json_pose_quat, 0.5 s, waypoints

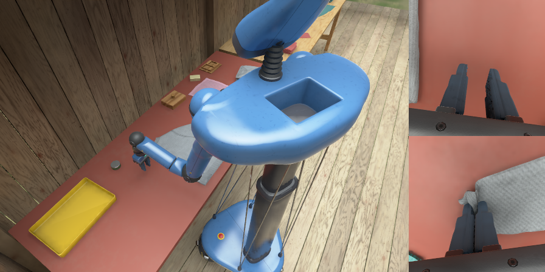R 557 -189 815, -1 0 -100, 26 97 0, 6. L 424 428 892, 0 0 -100, -44 90 0, 27. Base. Camera -513 572 2055, 60 -34 -73, -52 -85 -3
{"right": {"position": [0.557, -0.189, 0.815], "rotation": [0.003, -0.129, -0.992, 0.000], "gripper": 0.006}, "left": {"position": [0.424, 0.428, 0.892], "rotation": [0.001, 0.224, -0.975, 0.001], "gripper": 0.027}, "base": [0.000, 0.000, 0.000]}

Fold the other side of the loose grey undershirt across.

{"right": {"position": [0.542, -0.170, 0.838], "rotation": [-0.014, -0.079, -0.997, -0.012], "gripper": 0.000}}
